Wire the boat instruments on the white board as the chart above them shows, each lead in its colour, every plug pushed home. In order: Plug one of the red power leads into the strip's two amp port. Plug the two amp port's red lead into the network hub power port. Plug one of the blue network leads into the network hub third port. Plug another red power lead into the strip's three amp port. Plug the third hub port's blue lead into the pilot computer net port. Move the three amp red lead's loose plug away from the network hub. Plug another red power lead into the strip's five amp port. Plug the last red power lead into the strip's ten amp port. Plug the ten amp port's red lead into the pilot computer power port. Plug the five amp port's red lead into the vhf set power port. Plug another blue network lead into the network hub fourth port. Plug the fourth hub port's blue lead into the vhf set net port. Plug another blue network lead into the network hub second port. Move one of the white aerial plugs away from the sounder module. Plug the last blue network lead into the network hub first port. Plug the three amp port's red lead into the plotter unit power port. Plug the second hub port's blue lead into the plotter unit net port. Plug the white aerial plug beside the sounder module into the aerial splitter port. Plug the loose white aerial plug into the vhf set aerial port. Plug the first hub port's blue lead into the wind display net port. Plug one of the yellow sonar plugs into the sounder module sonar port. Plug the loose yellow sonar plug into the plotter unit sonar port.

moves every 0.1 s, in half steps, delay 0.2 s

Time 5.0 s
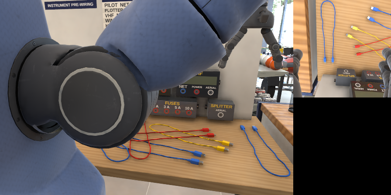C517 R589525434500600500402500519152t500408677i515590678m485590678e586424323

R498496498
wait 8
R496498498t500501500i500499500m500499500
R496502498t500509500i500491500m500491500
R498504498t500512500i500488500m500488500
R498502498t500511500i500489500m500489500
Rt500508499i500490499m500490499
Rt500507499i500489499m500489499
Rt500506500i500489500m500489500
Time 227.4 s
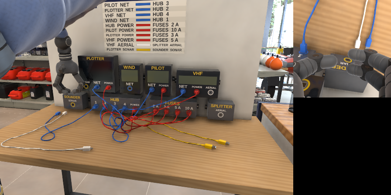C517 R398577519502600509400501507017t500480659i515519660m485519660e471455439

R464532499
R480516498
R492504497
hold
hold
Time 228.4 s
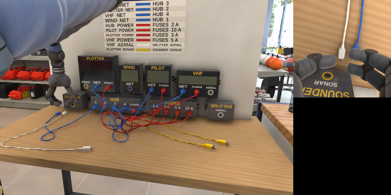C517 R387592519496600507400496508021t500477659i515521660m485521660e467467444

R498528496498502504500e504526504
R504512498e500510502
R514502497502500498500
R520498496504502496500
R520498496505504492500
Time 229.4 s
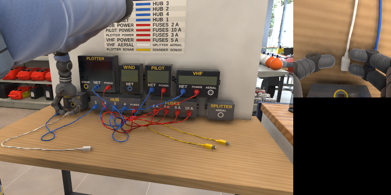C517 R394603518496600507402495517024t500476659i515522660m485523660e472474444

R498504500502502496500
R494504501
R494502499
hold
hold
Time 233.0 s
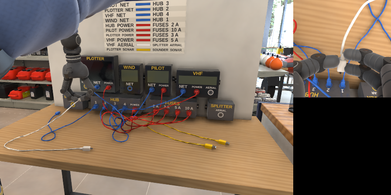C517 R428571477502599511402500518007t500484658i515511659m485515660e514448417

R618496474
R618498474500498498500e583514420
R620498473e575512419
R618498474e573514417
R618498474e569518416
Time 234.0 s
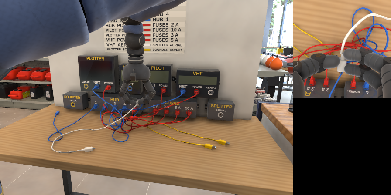C517 R493571463502599511401500517007t500484658i515511659m485515660e555454372

R618496474500498498500e539526422
R618496474e536526425
R618498474e532528429
R618498476e526526435
R620496475e523526440
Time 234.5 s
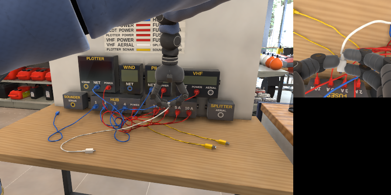C517 R526572456502599511401500516007t500484658i515511659m485515660e567460350

R621496481502500498500e518522448
R620498491
R614496516
R606500541
R590512564e486498564
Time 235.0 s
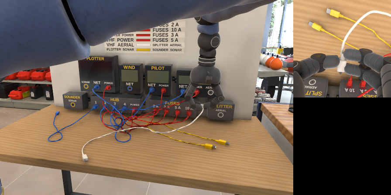C517 R559572451501599512401500516007t500484658i515511659m485515660e572466335

R575532574e481500578
R554558566e483516578
R535580553e488536567
R520578548e492556563
R513560553504498498500e493566559
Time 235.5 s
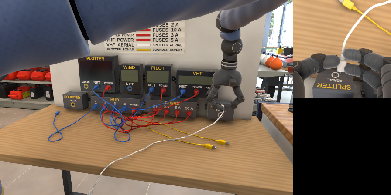C517 R582579465501599511401500516007t500484658i515511659m485515660e569467350

R506542550e492560551
R501528538502500498500e490540543
R498514520
R497502506
hold
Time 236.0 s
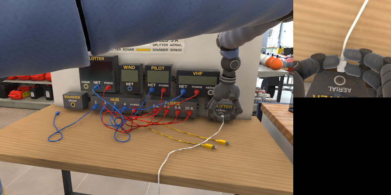C517 R587595477502599511401500515007t500484658i515511659m485515660e567479363

hold
hold
hold
R499496510
R502496522
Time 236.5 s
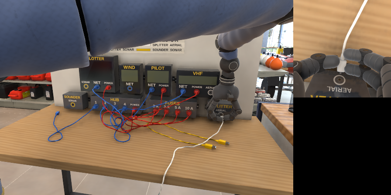C517 R587596478503599512401501515007t500484658i515511659m485515660e567480364

R502496526
R502496520
R501496508
R498496502
hold
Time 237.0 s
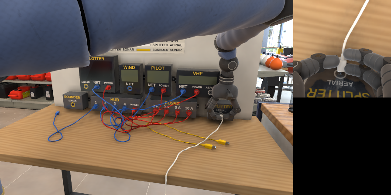C517 R588596483502599512401501515006t500484658i515511659m485515660e564480369

hold
R499496508
R499496512
R499496516
R500496518
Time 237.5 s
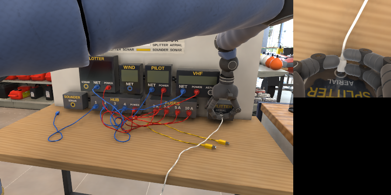C517 R588596483503599512401501515006t500484658i515511659m485515660e564480369

R502496518
R501496516
hold
hold
hold
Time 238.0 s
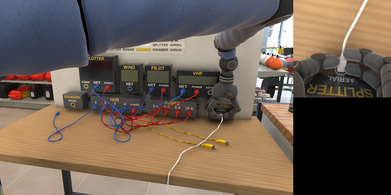C517 R588596485503599512401501515006t500484658i515511659m485515660e563480372

hold
hold
R499496514
hold
hold
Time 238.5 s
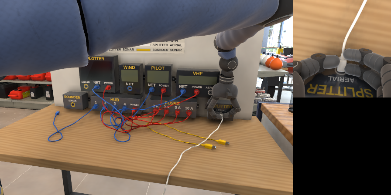C517 R588596485503599512401501515006t500484658i515511659m485515660e563481372

hold
hold
hold
hold
hold
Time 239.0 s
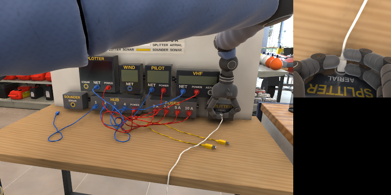C517 R588596485503599512401501516006t500484658i515511659m485515660e563481372

hold
hold
hold
hold
hold
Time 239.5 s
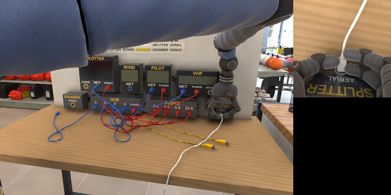C517 R588596485503599512401501516006t500484658i515511659m485515660e563481372

hold
hold
hold
hold
hold
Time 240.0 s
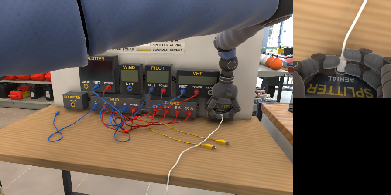C517 R588596485503599512401501516006t500484658i515511659m485515660e563481372

hold
hold
hold
hold
hold
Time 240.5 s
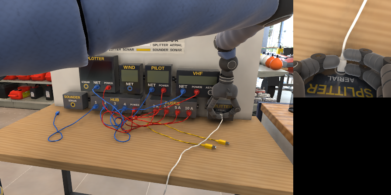C517 R588596485503599512401501516006t500484658i515511659m485515660e563481372

hold
hold
hold
hold
hold
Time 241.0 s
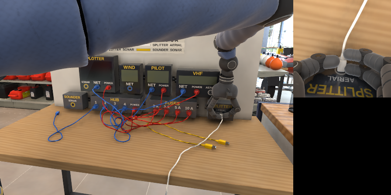C517 R588596485503599512401501516006t500484658i515511659m485515660e563481372

hold
hold
hold
hold
hold
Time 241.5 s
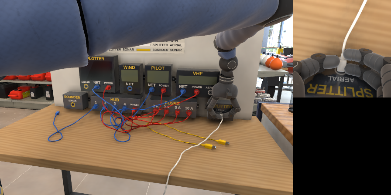C517 R588596485503599512401501516006t500484658i515511659m485515660e563481372

hold
hold
hold
hold
hold
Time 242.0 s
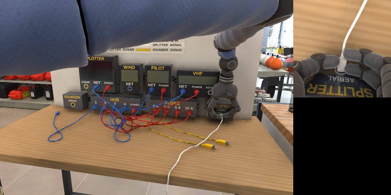C517 R588596485503599512401501516006t500484658i515511659m485515660e563481372

hold
hold
hold
hold
hold
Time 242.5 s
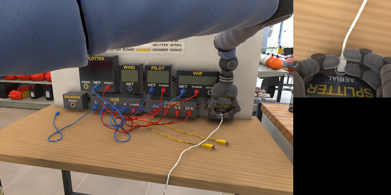C517 R588596485503599512401501516006t500484658i515511659m485515660e563481372

hold
hold
hold
hold
hold
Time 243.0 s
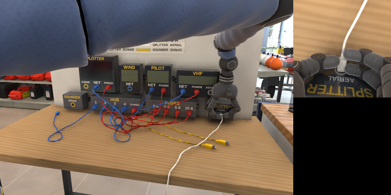C517 R588596485503599512401501516006t500484658i515511659m485515660e563481372

hold
hold
hold
hold
hold
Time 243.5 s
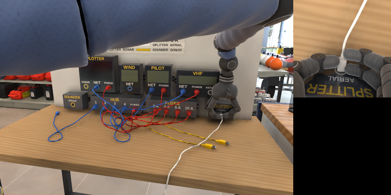C517 R588596485503599512401501516006t500484658i515511659m485515660e563481372

hold
hold
hold
hold
hold
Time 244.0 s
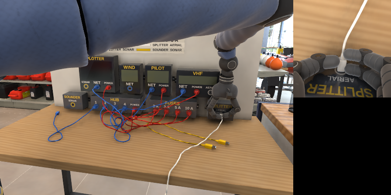C517 R588596485503599512401501516006t500484658i515511659m485515660e563481372

hold
hold
hold
hold
hold
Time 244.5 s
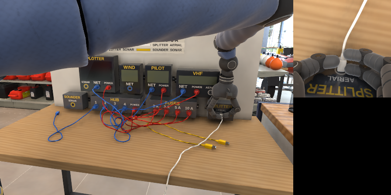C517 R588596485503599512401501516006t500484658i515511659m485515660e563481372

hold
hold
hold
hold
hold
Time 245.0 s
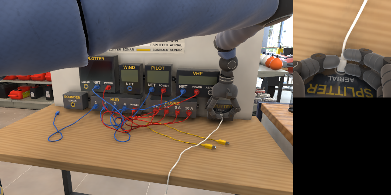C517 R588596485503599512401501516006t500484658i515511659m485515660e563481372

hold
hold
hold
hold
hold
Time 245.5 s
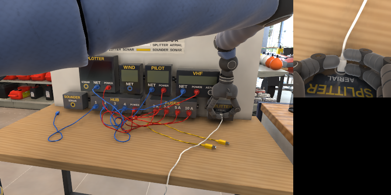C517 R588596485503599512401501516006t500484658i515511659m485515660e563481372

hold
hold
hold
R499496506t500523484i500482490
R498496500t500519487i500486492m500483490
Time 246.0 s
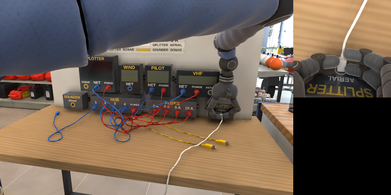C517 R588596485503599512401501516006t500484658i515511659m485515660e563481372

Rt500509494i500496497m500492495
R496492500t500498499i500505500m500501499
R493476495t500495500i500508501m500504500
R493456487i500508502m500504500
R492434475500502500500t500497501
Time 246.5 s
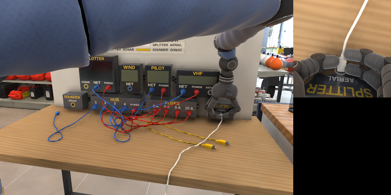C517 R588596485503599512401501515008t500483658i515512658m485516660e564480371

R489420467500504500500i500502501m500501501e507468471
R480412454500506500500t500500501e510462459
R467410443498508500500t500501500m500499500
R451432424498510500500i500499500
R434456415498512500500
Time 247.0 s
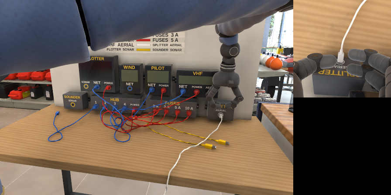C517 R586579478503599513402501518018t500479659i515520660m485520660e566472361

R425482406496514502500e524510426
R421498407496514502500e520512430
R421512407496514502500e518518434
R421518405496514502500e517526438
R421520405496514502500e516530436
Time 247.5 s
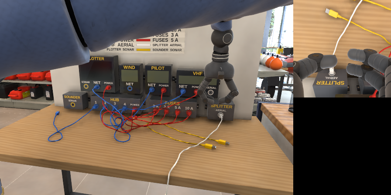C517 R569569457505599512404501529016t500480659i515519660m485519660e573471339

R421522405496514502500e513530443
R421522407496514502500e513528441
R421524407498514502500e509528445
R421524407498514502500e507528447
R423524406496512502500e506530453
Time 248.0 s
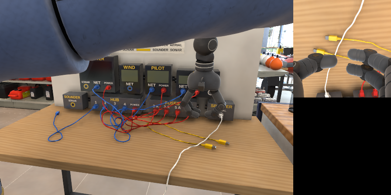C517 R549575432506599510409502541016t500480659i515519660m485519660e576478322

R426524410496510502500e504526457
R430526416496510502500e504522459
R439528427498508502500
R450530438498506502500
R462526451498504502500
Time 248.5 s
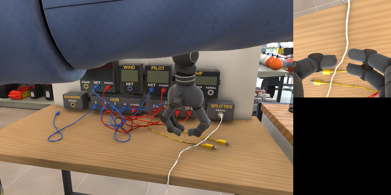C517 R530581409507599509414501551016t500480659i515519660m485519660e578483310

R471522464
R482512479498502502500
hold
hold
hold
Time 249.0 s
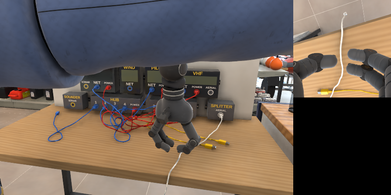C517 R522588398506599508416501554016t500480659i515519660m485519660e578488306

hold
hold
hold
hold
hold
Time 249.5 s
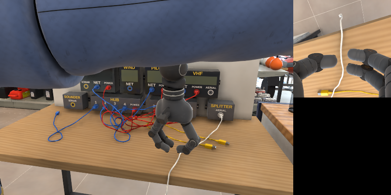C517 R522588397506600508416501554016t500480659i515519660m485519660e578488306

hold
hold
hold
hold
hold
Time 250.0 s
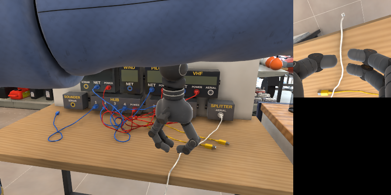C517 R522588398506600508416501554016t500480659i515519660m485519660e578488306

hold
hold
hold
R500520498496500502500t500498500i500502500m500502500
R504544498492502505500t500496500i500504500m500504500
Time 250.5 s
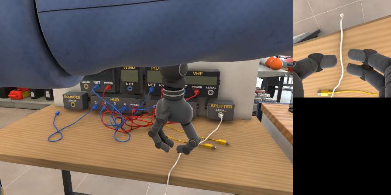C517 R522588398506600508416501554016t500480659i515519660m485519660e578488306

R504558498492502505500
R502560496496500504500m500502500e500512502
R500548496
R498530498
R496514496
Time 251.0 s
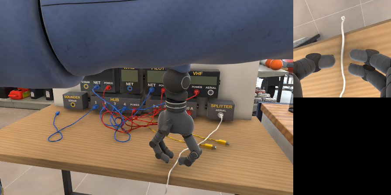C517 R522600397502600503416501554024t500476659i515522660m485522660e578490309

R498502498
R498498500
hold
Rt500505500i500496500m500496500
R498498498t500506500i500495500m500495500
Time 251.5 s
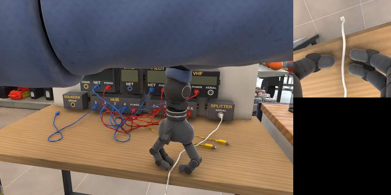C517 R523604397502600503416500554024t500476659i515523660m485522660e578491309

R498500498t500506500i500495500m500495500
Rt500504500i500495500m500495500
Rt500503500i500495500m500495500
Rt500503500i500495500m500495500
Rt500503500i500495500m500495500
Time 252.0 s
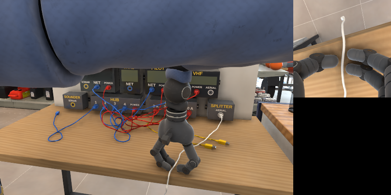C517 R522605397502600503416500554012t500482659i515517660m485517660e578491309

Rt500504500i500495500m500495500
Rt500504500i500495500m500495500
Rt500504500i500495500m500495500
Rt500505500i500495500m500494500
Rt500505499i500494499m500494499
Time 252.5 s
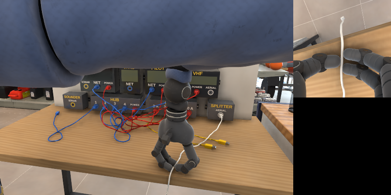C517 R522605397502600503416500554001t500487659i515511660m485510660e578491309

Rt500500499i500494499m500494499
Rt500504497i500496498m500496497
Rt500511493i500492495m500491494
Rt500518489i500488492m500487491
Rt500518488i500486491m500486491
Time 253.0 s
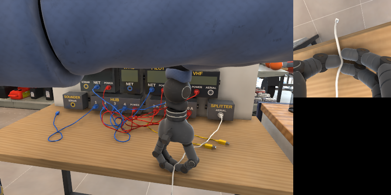C517 R522605397502600503416500554000t500487660i515507661m485506661e578491309

hold
Ri500488493
Rt500514491
hold
hold
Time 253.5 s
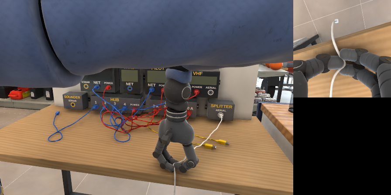C517 R523605397502600503416500554000t500493656i515504658m485504659e578491309

hold
hold
hold
hold
hold
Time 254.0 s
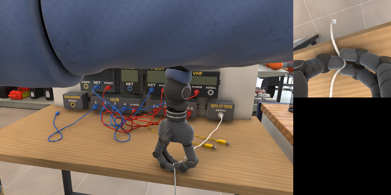C517 R523605397502600503416500554000t500493656i515504658m485504659e578491309

hold
hold
hold
hold
hold
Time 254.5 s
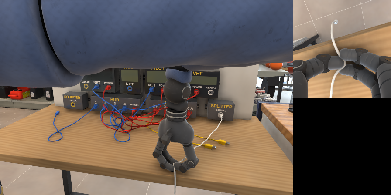C517 R523605397502600503416500554000t500493656i515504658m485504659e578491309

hold
hold
hold
hold
hold
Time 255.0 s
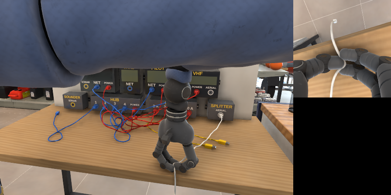C517 R523605397502600503416500554000t500493656i515504658m485504659e578491309

hold
hold
hold
hold
hold
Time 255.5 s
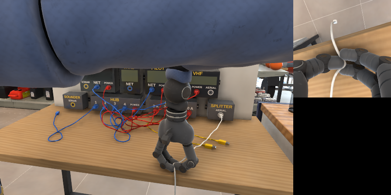C517 R523605397502600503416500554000t500493656i515504658m485504659e578491309

hold
hold
hold
hold
hold
